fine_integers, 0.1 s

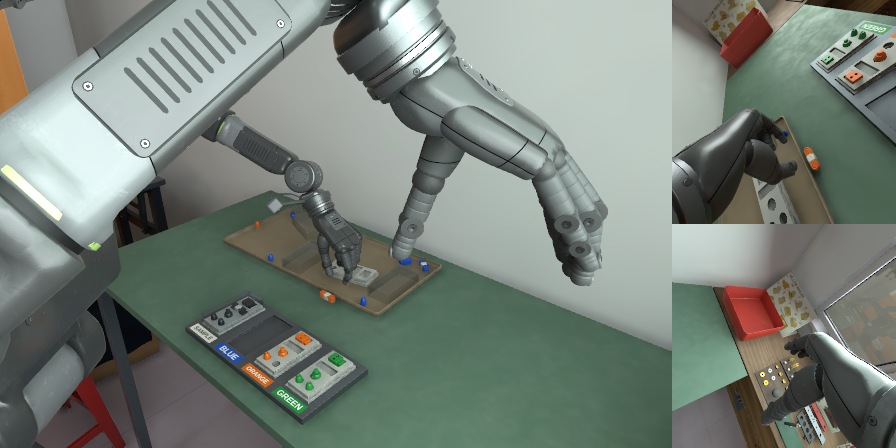R 580 -179 472, 0 0 -100, 100 0 0, 96, tips 15 -12 123, 21 106 124, 4 106 125, -13 107 122, -28 104 102. L 376 426 58, 0 0 -100, -81 59 0, 17, tips 15 -24 125, 15 -70 125, 7 -43 74, -10 -40 66, -22 -39 59. Base. Camera 529 -522 661, -14 88 -45, 99 14 -3
58015,-17902,47216,22190,22224,-75,9600,1494,-1203,12307,2111,10564,12424,395,10632,12533,-1255,10667,12163,-2815,10435,10223,37568,42603,5778,-14290,27970,48,1742,1483,-2384,12462,1515,-6960,12499,671,-4293,7368,-960,-4001,6610,-2159,-3918,5922,0,0,0

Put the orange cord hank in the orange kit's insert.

58026,-17893,47212,22191,22230,-73,9600,1492,-1200,12307,2112,10562,12425,393,10631,12533,-1256,10666,12164,-2815,10434,10224,36448,42216,5634,-14402,27890,-146,3135,1483,-1284,12462,1515,-8060,12599,667,-4303,7320,-960,-4003,6624,-2145,-3918,5926,-15,-1,-2
